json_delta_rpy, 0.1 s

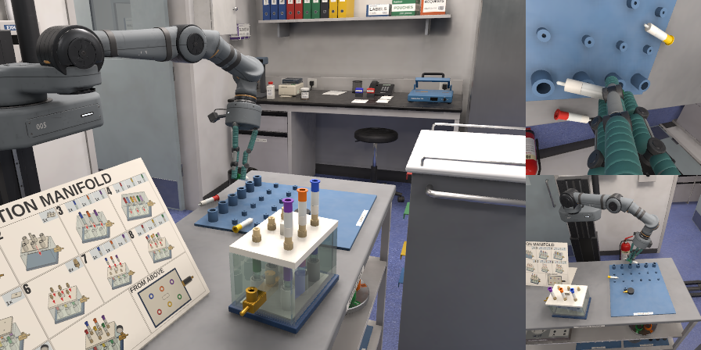R 397 393 106, 3 -39 -92, 84 -49 24, 17. Base. Camera 967 -698 509, -39 87 -31, 92 40 -3

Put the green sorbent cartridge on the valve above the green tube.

{"arm": {"position": {"x": 11.9, "y": -21.0, "z": 6.6}, "rotation": {"roll": -3.5, "pitch": -0.2, "yaw": 0.6}, "grip": 0.00}}
